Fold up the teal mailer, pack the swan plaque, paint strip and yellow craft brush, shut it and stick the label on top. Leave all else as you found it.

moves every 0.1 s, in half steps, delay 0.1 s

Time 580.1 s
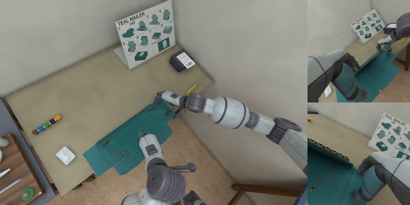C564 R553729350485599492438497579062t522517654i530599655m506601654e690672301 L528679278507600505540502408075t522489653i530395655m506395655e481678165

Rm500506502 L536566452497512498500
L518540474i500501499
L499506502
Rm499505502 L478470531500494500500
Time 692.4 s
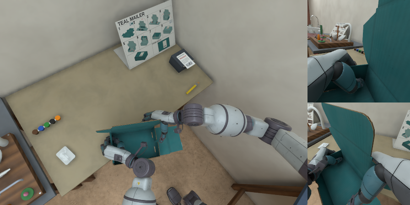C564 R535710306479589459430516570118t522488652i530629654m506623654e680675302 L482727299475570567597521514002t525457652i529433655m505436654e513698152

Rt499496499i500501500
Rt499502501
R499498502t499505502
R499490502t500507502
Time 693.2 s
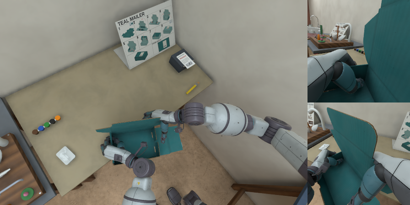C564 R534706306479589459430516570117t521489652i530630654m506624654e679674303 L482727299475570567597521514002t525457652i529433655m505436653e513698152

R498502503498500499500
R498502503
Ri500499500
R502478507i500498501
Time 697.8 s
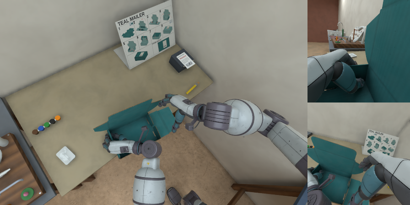C564 R547673315478596485463506593111t521492654i530624654m506624654e674670309 L481727303453571553585521548002t525457652i531433655m507436654e529704171

L499506504499482502500
L499504504499486502500
L500504503499490502500
L500504503499492502500
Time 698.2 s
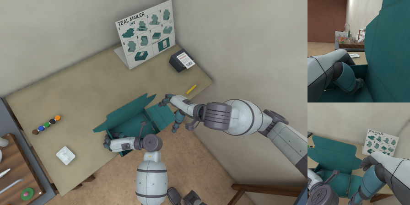C564 R547674315478596485463506593111t521492654i530624654m506624654e674670309 L480727303448572547580521556002t524457652i525434655m506435654e534704179

hold
hold
hold
R498520506500484503500t501502500i500496500m500496500 Lt501478492i504519492m500508495
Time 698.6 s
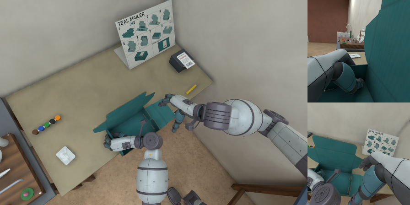C564 R547674315478596485463506593111t521492654i530624654m506624654e674670309 L480727303447572545578522558002t524457652i525434655m506435654e535704181

R493540512502470504500t501505500i500492500m500493500 Lt500481493i504518493m500508496
R492550514502464507500t500508499i500490500m500490500 Lt499483494i503516493m500507496
R490548513501462508500t500509499i500490500m500489500 Lt498484495i501515494m500506497
R490548513501462508500t500510499i500490500m500489500 Lt498485495i500514495
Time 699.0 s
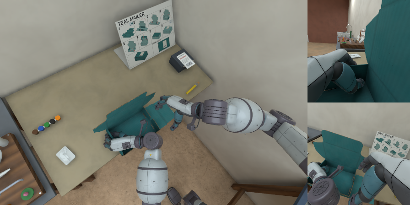C564 R545682317479596481442503581091t522501653i530613655m506613654e683667308 L480727303447572545578522558003t526458652i530433655m506436654e535704181

R488548511499464507500t500505500i500495500m500495500 Lt497486495i499513495
R488552506495468506500t500506500i500496500m500496500 Li499513495m501505497
R484556498490472503500m500499500 Lt497486496
R480560487483478499500t500509500i500494500m500497500 Li500512495
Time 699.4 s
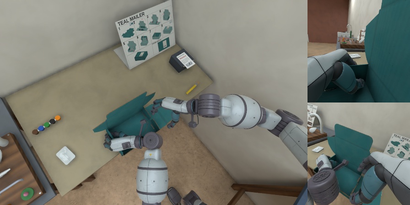C564 R543693318481595474424503565076t522509653i530606655m506606654e687665308 L480727303447572545578522558003t526458652i530434655m506436654e535704181

R475564477477482494500t500501500i500499500m500499500
R474566472473486492500i500501500 Lt497487496
R474568472475490490500
R477568474481494492500
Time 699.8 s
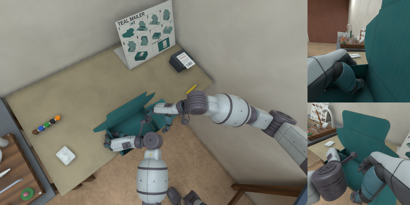C564 R538704312489590458418516555073t522511653i530605655m506605654e682668308 L480727303447572545578522558003t526458652i530433655m506436654e535704181

R479566481487496494500
R484564488
R487560494e486516489
R487548500500500500500
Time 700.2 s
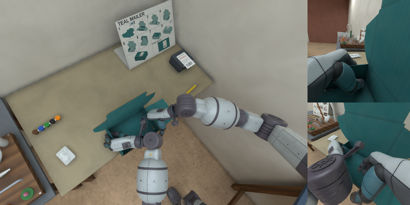C564 R534718308494586450417523551074t521510653i530605655m506605654e675673306 L480727303447572545578522558003t526458652i530433655m506436654e535704181

R485532506
R488526506
R491526505
R495524503
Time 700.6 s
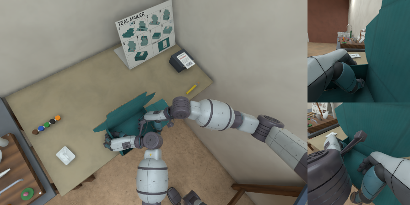C564 R531725309494586450417523551076t522509653i530605655m506604654e672676304 L480727303447572545578522558003t526458652i530433655m506436654e535704181

R499528502
R503526500t498505501m499503501
R503524500t498507501m498505502
Rt497508501 L499504502
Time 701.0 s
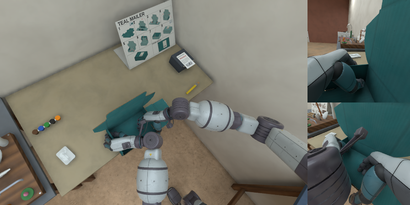C564 R531726309492587452417521552078t523505653i530605655m507602652e671676304 L480727303447572544578522559003t526458653i530433655m507436654e535704181

Rt497509501m497506503
Rt497510500m497507503
R500520503491500493500t497511500m497508503
R501520506484500488500t498506500i500498500m498502502
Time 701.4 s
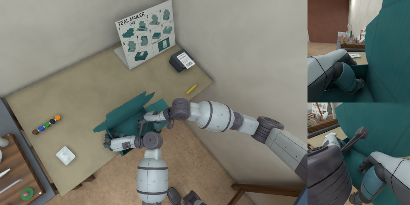C564 R531726309492587452417521552076t523507653i530605655m507602652e672676303 L480727303447572544578522559004t525458653i530433655m507436653e535704182

R499520507481498485500t499507500i500495500m499499502
R498520506481498485500
R500520503t499505500i500499500 Lt499485495i500511496m499504498
R504522498t499502501m498503503
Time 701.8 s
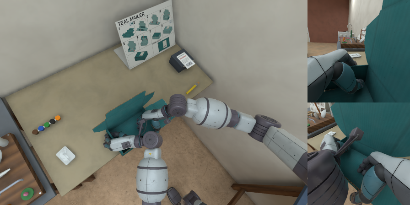C564 R530726310496583445418529550070t522509653i530601655m508599652e668676305 L480728303447573544578521559004t524459653i530434655m506436653e535704182

Rt499501501i500502500
Rt499501500i500502500
hold
Rt500502500 Lt501485495m501503499
Ri500501500m498505503 L500506500503502505500t501486496i499510496
L499512502507506508500t501487496
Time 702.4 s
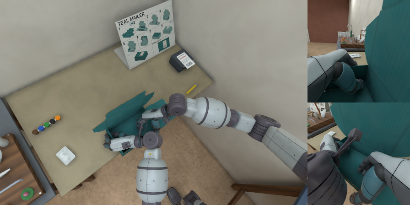C564 R530726310496583445418529550073t522507653i530603655m508598652e668676305 L480727303447573544578521559004t524459653i531433655m506436653e535704182

R507524498t499502500 L498518503511510512500t500488496
L496526502t500489497i499510497
R505526497 L495532503t498491497i498512496m500504499
R505528497 L496532502
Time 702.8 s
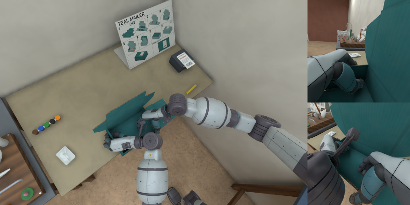C564 R530726310496583445418529550075t522506653i530604655m508599651e668676305 L480727303448572546579519559004t524458652i531432656m506435653e536704181

L496534502
Li500511496
L496532502t499491498
L496530502
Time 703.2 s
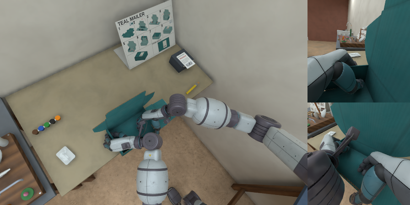C564 R530726310496584445418529550075t522506653i530604655m508599651e667676305 L480728303449572546579519558004t524458652i530433656m506435653e536704181

L496528502
R504524498
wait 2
L496526502508506512500
L498526503512506507500
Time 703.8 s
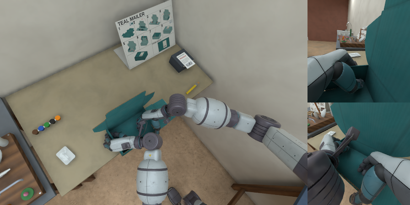C564 R530726310496584445418529550075t522506653i530604655m508599651e667676305 L480727303449572546579519558004t524458653i530433656m506435653e536704181

L498526503515506504500
R507524498493500492500 L498526503517508501500
L496528505517506501500
L496528505515506504500
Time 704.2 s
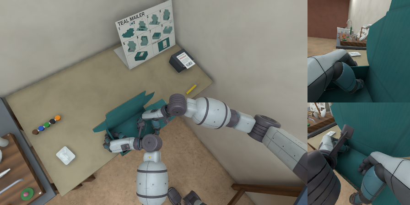C564 R530726310497583445418529550075t522506653i530604655m508599651e667676305 L480727303450570551580514559005t523459653i530434655m506435653e536705178

R504526498 L498528506513504506500
R504528498 L498530506
R505530497
hold
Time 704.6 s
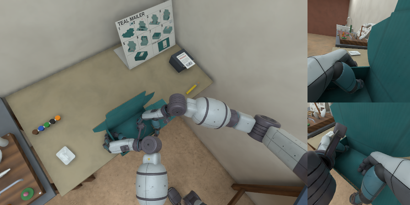C564 R530726310497583445418529550074t522506653i530604655m508598651e667676305 L480727303451569554580511558005t522459653i530434655m506435653e536705177

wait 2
L499532507511502509500
L499534507511498509500
L498536509511496512500
L501538508512494514500
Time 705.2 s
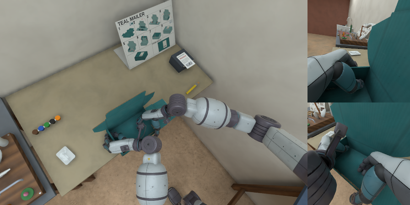C564 R530726310496584445418529550074t522506653i530604655m508598651e667676305 L480727303451569553580511559005t522459653i530434655m506435653e536705177

L501538508515494517500
L499538507516494518500
L499540507515494520500
L499538507517494521500
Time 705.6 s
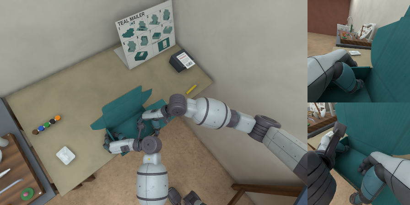C564 R530726310496584445418529550074t522506653i530604655m508598651e667676305 L480727303451568554580510559005t522459653i530434655m506435653e537705177

hold
L501536508
hold
hold
L501532506511498519500t501484494i499514494m500506498
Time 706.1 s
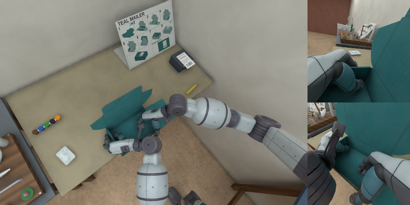C564 R530726310496584445418529550074t522506653i530604655m508598651e667676305 L480727303451568555580509560005t522459653i530434655m506435653e537705177

L500528503509500515500t502479493i499517493m500507498
L500518503504498508500
L501506506498496503500t502480493m500507498
L501498506492494501500
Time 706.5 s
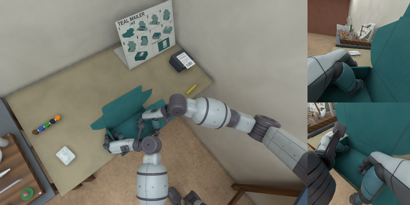C564 R530726310496584445418529550075t522506653i530604655m508598651e667676305 L480727303451569553580511559004t522459653i531434655m506435653e537705177

L502494507487494500500
L502492507488496503500
L502494504490498503500
hold
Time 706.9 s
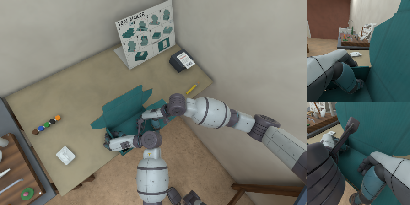C564 R530726310496584445418529550075t522505653i530604655m508597651e668676305 L480726304450574545578516561004t523459653i531435655m505436654e538705183

hold
R509532495 L501504498499500502500
R509534495
hold
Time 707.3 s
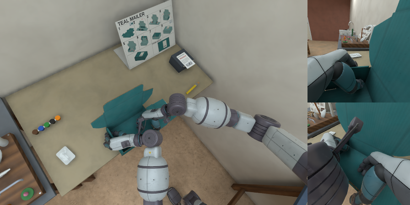C564 R530726310496583445418529550075t521505653i530604655m508597651e668676305 L480726304449574543577518561004t523460653i531435655m506436654e538704184

hold
Rt500503501i500502500m498507503 L500510500
R508530493t500499501i500507501m498513504 L500512500
R508514493495500493500t500495500i500512500m498519503 L501514498t501478492m501507496e495498496
R511492493497500498500t500495500i500511499m498520503 L501514498
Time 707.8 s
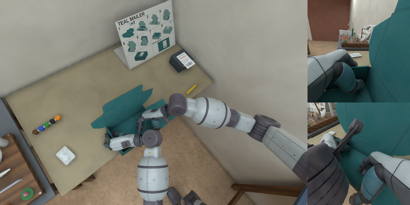C564 R530726310497583445418529550081t522502653i530609655m508598651e668676305 L480727304449574543577518561004t523459653i531435655m506436654e537704183

R512464497498500499500t500496500i500506499m498522503
R514442501499500502500m497518501
R521434509498502506500m499504500
R529444515497504510500m500498500
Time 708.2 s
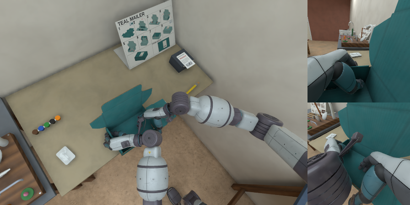C564 R532718310496584446418528550101t522498653i530617654m506621654e670674307 L480727304449574543577518561003t523459653i532435655m506436654e537704183

R535460523495510519500m501496500
R539476531496514528500m500497500 Lt500479493
R542488534495516532500
R540492537494516533500
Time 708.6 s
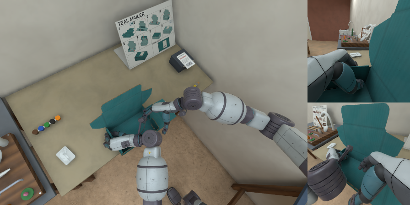C564 R538708315481581445419518555100t522498653i530617654m506619654e683670305 L480727304449574543577518561003t523459653i532435655m506436654e537704183

R533500539491516534500
R527510540487516533500
R522520540484518530500
R516528541484518530500
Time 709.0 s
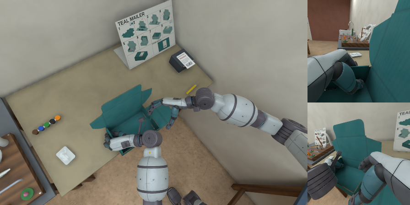C564 R544706323456571445423502564099t522498653i530617654m506618654e697670298 L480727304449574543577518561003t523459653i532435655m506436654e537704183

R512534540481518531500
R509538540479518529500
R508538542479518529500
R507536539482516526500
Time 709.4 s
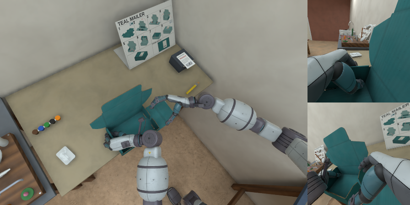C564 R546711332436552443432496573099t522498653i530617654m506618654e698677288 L480727304449574543577518561003t523459653i532435655m506436654e537704183

R505526522489510517500
R502512507495504506500
hold
hold
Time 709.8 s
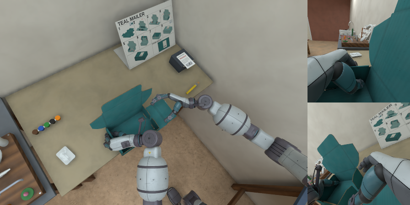C564 R547715337426538444438494578099t522498653i530617654m506618654e694685278 L480727304449574543577518561003t523459653i532435655m506436654e537704183

R498502499
Ri500501500
Rt500495499i500508498m500503499
Rt498482496i500522491m500515495
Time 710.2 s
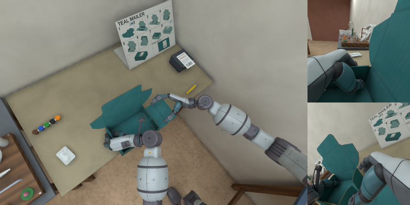C564 R546715337426538444438494578100t522498653i530618654m506618654e694685279 L480727304449574543577518561003t523459653i532435655m506436654e537704183

Rt498470488i500531484m500527488
Rt503466481i500528483m500535481
Rt500477483i500520486m500523485
Rt500487488i500511491m500514489 Lt499480493m500508495
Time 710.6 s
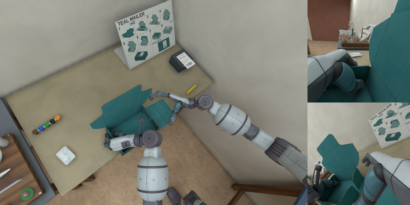C564 R546715337426538444438494578119t522466640i530652637m505651639e694685279 L480727304449574543577518561003t523459653i532435655m506436654e537704183

Rt500493493m500506495
Rt500498497
hold
hold
R483514489505500504500
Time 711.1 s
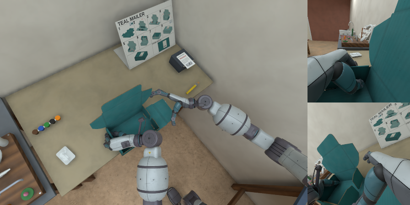C564 R546715337426538444438494578119t521456630i530660630m505660631e694685279 L480727304449574543577518561003t523459653i532435655m505436653e537704183

R465526480509498507500
R456534472509496507500
R457530474509496507500
R463528476508498506500
